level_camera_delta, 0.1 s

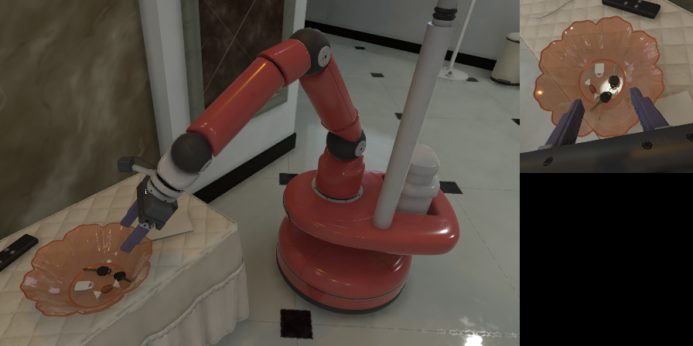R -252 539 542, -61 77 -20, -30 1 95, 64. Camera 656, 2 57 82, 100 -3 0

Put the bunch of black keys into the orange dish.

R523467507496500515506
